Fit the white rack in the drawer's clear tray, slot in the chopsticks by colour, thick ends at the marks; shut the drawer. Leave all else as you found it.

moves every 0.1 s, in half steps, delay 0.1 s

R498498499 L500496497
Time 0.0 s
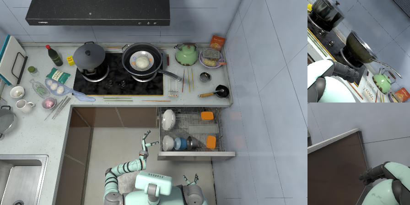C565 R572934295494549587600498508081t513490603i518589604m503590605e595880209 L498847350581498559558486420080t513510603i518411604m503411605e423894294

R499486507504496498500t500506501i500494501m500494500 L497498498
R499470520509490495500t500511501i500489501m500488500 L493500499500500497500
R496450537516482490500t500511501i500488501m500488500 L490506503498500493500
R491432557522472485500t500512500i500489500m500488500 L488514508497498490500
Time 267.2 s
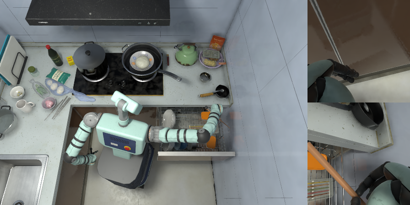C565 R621887402490595470571528564000t515531590i516547591m506537557e574809341 L359981350526578556588457519080t513510603i518411604m503411605e352868321

R463580517497460513500
R463578517500460513500
R462578516503462512500
R463578514504464511500
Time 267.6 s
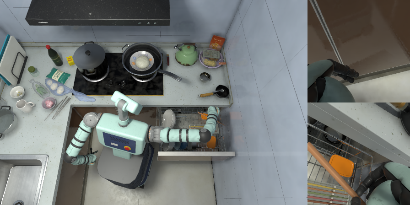C565 R613905406491593465545536582000t515531590i515547591m506537557e579819345 L359981350526578556588457519080t513510603i518411604m503411605e352868321

R466578511507466511500
R468576511510468510500
R474572507512470507500
R478570505513474506500
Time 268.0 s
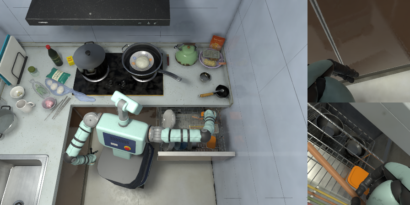C565 R606924409492594468519533592000t515531590i516547591m506537557e582831348 L359981350526578556588457519080t513510603i518411604m503411605e352868321

R486568502516478502500
R494566501518482499500
R503564500520486498500
R512562497521490493500
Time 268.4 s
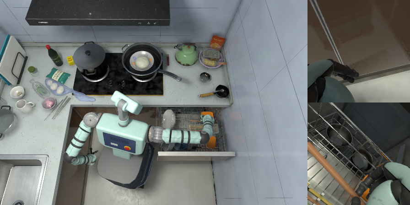C565 R604940410494597478503522598000t515531590i516547591m506537557e582843348 L359981350526578556588457519080t513510603i518411604m503411605e352868321

R522562495520494488500
R530562491521496486500
R532560489518498487500e478580485
R529558490516500487500
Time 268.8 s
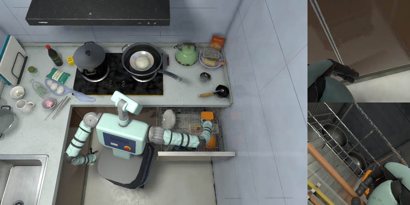C565 R610955409502600494500506600000t515531590i516547591m506537557e580860344 L359981350526578556588457519080t513510603i518411604m503411605e352868321

R520548491512502489500
R510538490509502492500
R504524495
R500514497504502498500
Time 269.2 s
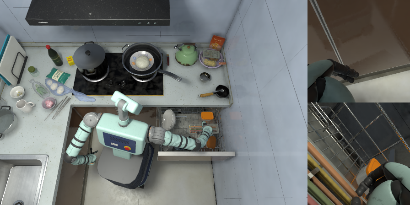C565 R614965408508600502501498600000t515531590i516547591m506537557e574875343 L359981350526578556588457519080t513510603i518411604m503411605e352868321

R498504499
R500498500501500498500
hold
R498496499
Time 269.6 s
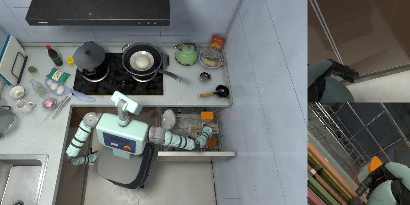C565 R615967408509600503501497600000t515531590i515547591m506537557e573878343 L359981350526578556588457519080t513510603i518411604m503411605e352868321

hold
R497500500
R496508502500498500500
R496510502
R497508500501498498500
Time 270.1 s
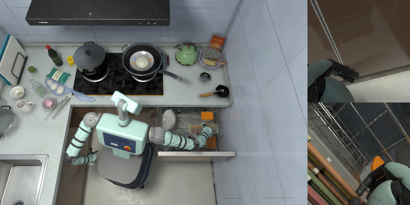C565 R614969408508600503500497600000t515531590i515547591m506537557e572880344 L359981350526578556588457519080t513510603i518411604m503411605e352868321

R497504500
hold
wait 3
R500496497
R501494496
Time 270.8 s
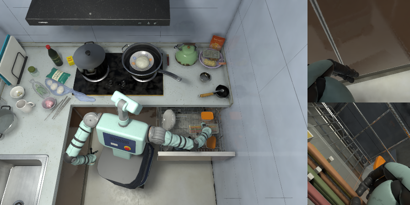C565 R614970408509600504500496600000t515531590i516547591m506537557e571882345 L359981350526578556588457519080t513510603i518411604m503411605e352868321

hold
hold
R498496499
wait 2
R497496500499502502500
